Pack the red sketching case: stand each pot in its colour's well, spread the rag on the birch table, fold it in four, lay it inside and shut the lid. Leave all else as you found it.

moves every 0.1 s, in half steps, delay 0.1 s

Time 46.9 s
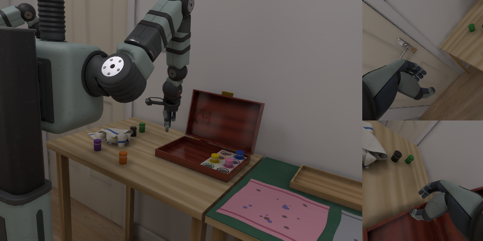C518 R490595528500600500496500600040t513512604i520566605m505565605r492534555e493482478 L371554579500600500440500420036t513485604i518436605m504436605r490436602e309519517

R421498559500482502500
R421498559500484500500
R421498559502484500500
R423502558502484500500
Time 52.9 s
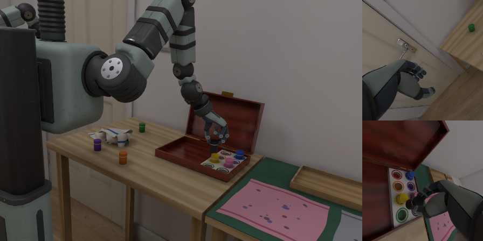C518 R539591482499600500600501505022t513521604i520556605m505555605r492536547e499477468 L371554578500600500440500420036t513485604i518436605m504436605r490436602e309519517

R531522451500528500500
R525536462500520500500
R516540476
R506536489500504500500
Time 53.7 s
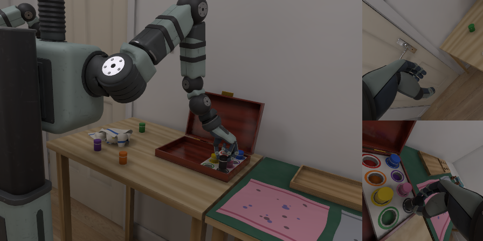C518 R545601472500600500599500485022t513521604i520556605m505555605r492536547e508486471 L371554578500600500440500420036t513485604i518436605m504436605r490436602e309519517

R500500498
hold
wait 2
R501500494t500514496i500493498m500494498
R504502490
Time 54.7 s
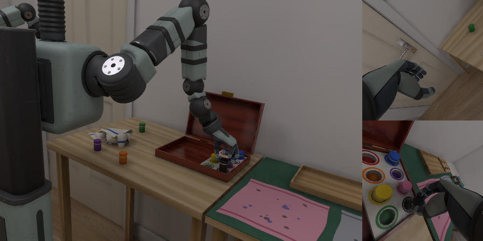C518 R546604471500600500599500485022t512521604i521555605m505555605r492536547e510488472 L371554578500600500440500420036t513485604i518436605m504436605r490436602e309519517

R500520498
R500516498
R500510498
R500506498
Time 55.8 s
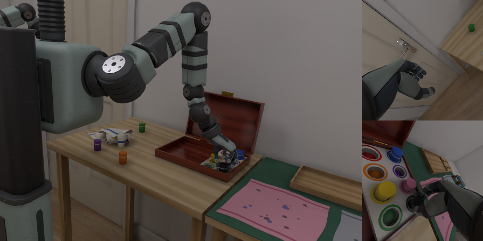C518 R546607471500600500599500485024t512519604i521556605m505556606r492536547e511492474 L371554578500600500440500420036t513485604i518436605m504436605r490436602e310519517

R500494498i500501500m500501500
R499480496t500497500i500503500m500503500
R498462498500498500500t500494500i500507500m500508500r500499502
R492448509500494500500i499508500m500508500r500499504
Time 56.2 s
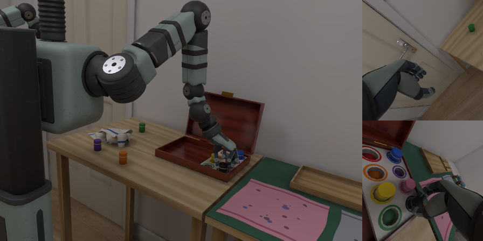C518 R546605471500600500599500485028t512517604i521559605m505559605r492536547e509488471 L371554578500600500440500420036t513485604i518436605m504436605r490436602e309519517

R484444524500486500500r500499504
R470464544500476500500r500499505
R461486562500468498500r500499505
R458498568500466500500
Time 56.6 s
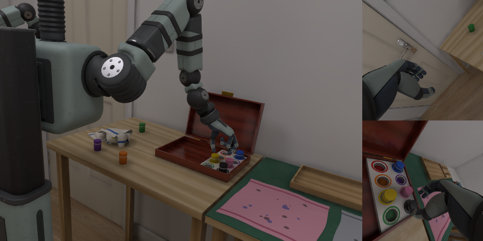C518 R541595478500600500600500499040t512513604i520566605m505566605r492534552e501480471 L371554578500600500440500420036t513485604i518436605m504436605r490436602e310519517

R458502568500464500500
R458500568500464500500
R458500568500464500500
R458500568500464500500
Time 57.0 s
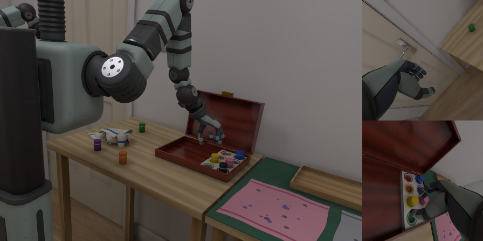C518 R531595494500600500597500526040t512513604i520566605m505566605r492534555e495481475 L371554578500600500440500420036t513485604i518436605m504436605r490436602e310519517

R458500568500464500500
R458500568500466500500
R458500568500466500500
R456500565500464502500
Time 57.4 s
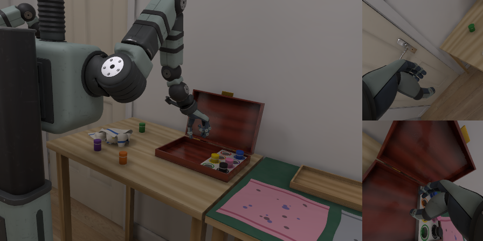C518 R522596510500600500586500551040t512513604i520566605m505566605r492534555e491481479 L371554578500600500440500420036t513485604i518436605m504436605r490436602e309519517

R454498563502464502500
R453498563502464500500
R451500562500464500500
R449500560500466500500
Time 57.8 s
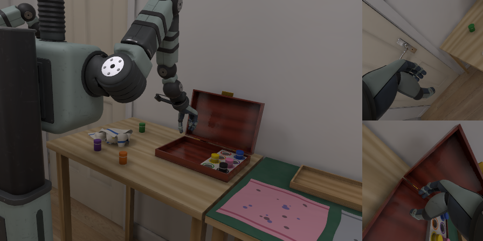C518 R513595523500600500571500570040t512513604i520566605m505566605r492534555e489482480 L371554578500600500440500420036t513485604i518436605m504436605r490436602e309519517

R447500558500466500500
R444500555500464500500
R442500553500464500500
R442500551502464500500
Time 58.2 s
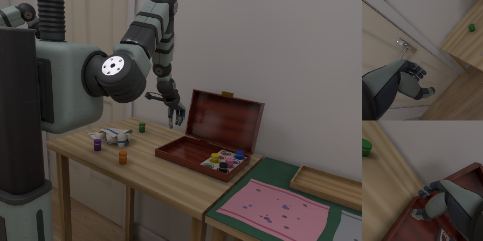C518 R501596537500600500549500587040t512513604i520566605m505566605r492534555e486484484 L371554578500600500440500420036t513485604i518436605m504436605r490436602e309519517

R440498552502464502500
R438498552500464502500
R438500552500464500500
R438500550500466500500
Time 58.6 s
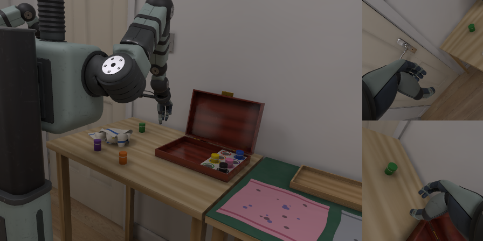C518 R487595549500600500523500597040t512513604i520566605m505566605r492534555e483487487 L371554578500600500440500420036t513485604i518436605m504436605r490436602e310519517

R438500550500466500500
R440498551500464500500
R443500549500466500500
R450512542502470500500
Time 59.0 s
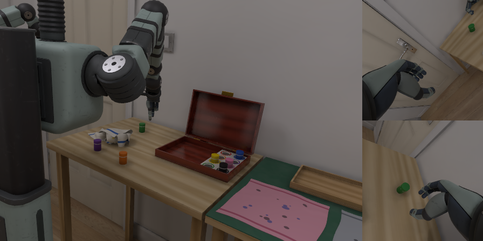C518 R472596562501600499493501600040t512513604i520566605m505566605r492534555e478494493 L371554578500600500440500420036t513485604i518436605m504436605r490436602e310519517

R460524534502476502500
R477530518500486502500
R491530507
R498520500
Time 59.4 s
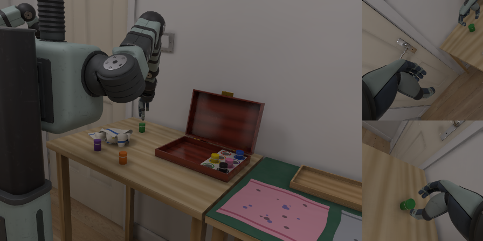C518 R464600569500600500478500598040t512513604i520566605m505566605r492534555e477500497 L371554579500600500440500420036t513485604i518436605m504436605r490436602e310519517

hold
hold
hold
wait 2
R505498497
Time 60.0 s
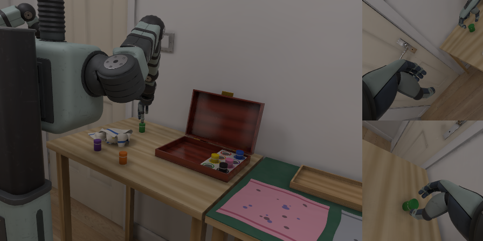C518 R464603569500600500478500598040t512513604i520566605m505566605r492534555e477502498 L371554578501600500440500420036t513485604i518436605m504436605r490436602e309519517

hold
hold
hold
R502512498t501504500i500496500m500496500
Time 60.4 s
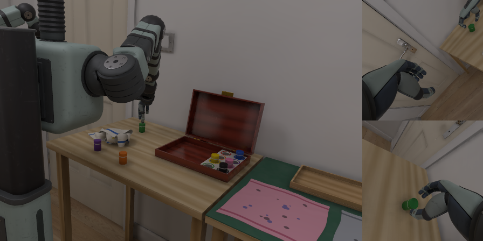C518 R465603569500600500478500598040t512513604i520566605m505566605r492534555e477502498 L371554578500600500440500420036t513485604i518436605m504436605r490436602e310519517

R506526501t501505500i500495500m500495500
R504526501t500505500i500495500m500495500
R502516498t500505500i500495500m500495500
R501508496t500504500i500495500m500495500
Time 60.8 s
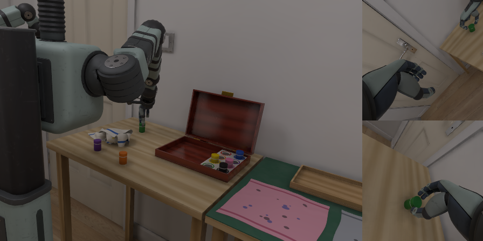C518 R465608570500600500478500598030t513518605i520560605m505560605r492534555e478506500 L371554579500600500440500420036t513485604i518436605m504436605r490436602e310519517

Rt500504500i500495500m500495500
Rt500504500i500495500m500495500
Rt500499500i500499500m500494500
Rt500503499i500498499m500499499
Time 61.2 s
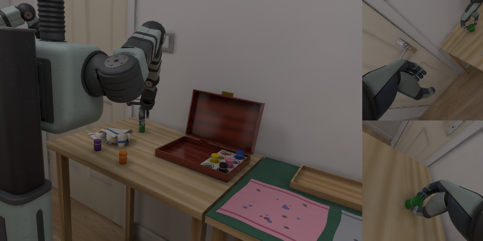C518 R465609569500600500478500598024t512518605i520556606m505554606r492534555e478506500 L371554578501600500440500420036t513485604i518436605m504436605r490436602e309519517

Rt501509498i499496499m500497498r500500499
Rt501515496i499494498m500496497r500500497
Rt501512498i499495499m500496499
R500496498m500496499
R500480498t501511498i499494499r500500498
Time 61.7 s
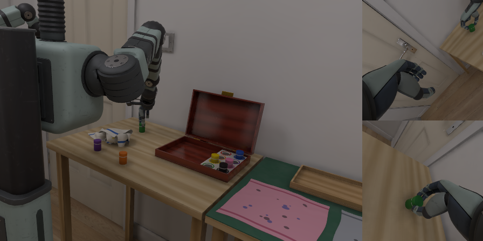C518 R465609569500600500478500598022t513521604i520556605m505555605r492534553e478506500 L371554578500600500440500420036t513485604i518436605m504436605r490436602e310519517

R503460496m500495498r500500498
R508436489i499493498r500500498
R516422476t501511497m500494498r500500498
R535436453r500500498
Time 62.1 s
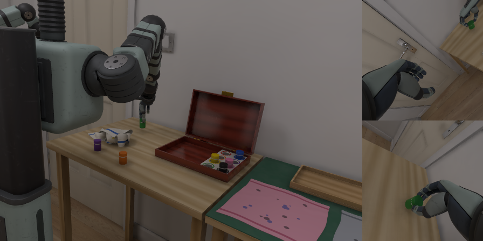C518 R466598568500600500478500598022t513521605i520556605m505555605r492534550e478496495 L371554579500600500440500420036t513485604i518436605m504436605r490436602e309519517

R552458432500502500500t501512497r500501498
R563480420500504500500e546458457
R565494416t501513497r500501499
R565500416500502500500r500501499
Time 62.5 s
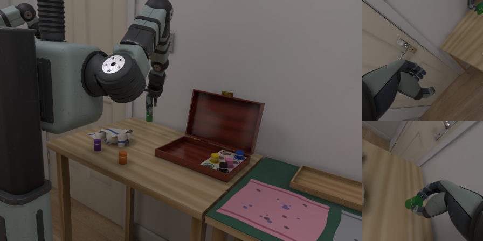C518 R478591553500600500480500598022t513521604i520556605m505555605r492535548e488486485 L371554578500600500440500420036t513485604i518436605m504436605r490436602e309519517

R565500418
R565500418500504500500t501514496i499493498r500501499
R563500416
R565498416500502500500
